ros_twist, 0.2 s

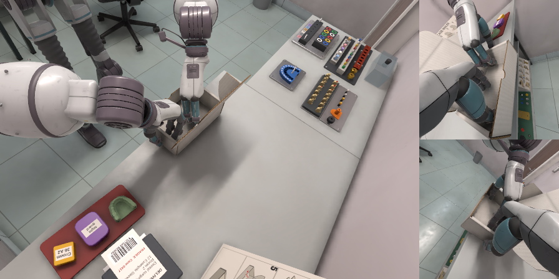R 696 -199 889, 16 -6 -99, 6 100 -5, 25, tips 22 39 152, 30 84 154, 6 84 154. L 688 -49 874, 19 10 -98, -57 82 -2, 68, tips 22 -14 153, 30 -102 154, 6 -102 154. Base. Camera 926 -480 1498, -18 50 -85, 80 58 18

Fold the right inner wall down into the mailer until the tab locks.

right_twist: {linear: {x: -0.001, y: 0.000, z: -0.007}, angular: {x: 0.00, y: 0.00, z: 0.00}}
right_gripper: {position: 0.023}
right_thumb: {thumb_x: 0.000, thumb_y: 0.000, thumb_z: 0.000}
right_index: {index_x: 0.000, index_y: 0.000, index_z: 0.000}
right_middle: {middle_x: 0.000, middle_y: 0.000, middle_z: 0.000}
left_twist: {linear: {x: 0.000, y: 0.000, z: 0.000}, angular: {x: 0.00, y: 0.00, z: 0.00}}
left_gripper: {position: 0.067}
left_thumb: {thumb_x: 0.000, thumb_y: 0.000, thumb_z: 0.000}
left_index: {index_x: 0.000, index_y: 0.000, index_z: 0.000}
left_middle: {middle_x: 0.000, middle_y: 0.000, middle_z: 0.000}
cmd_vel: {linear: {x: 0.000, y: 0.000}, angular: {z: 0.00}}
